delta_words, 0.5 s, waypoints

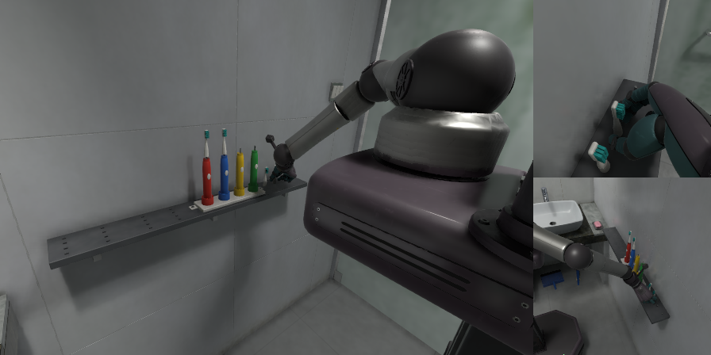R 60 389 993, -43 79 45, 72 0 69, 26, tips 15 27 125, 24 67 125, 6 67 125, -10 40 66, -21 39 59. Base. Camera 415, 2 37 93, 100 -6 0

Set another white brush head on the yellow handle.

R left 1 close 14t500508500i499492500m500492500r500500500l500500500 B500500500
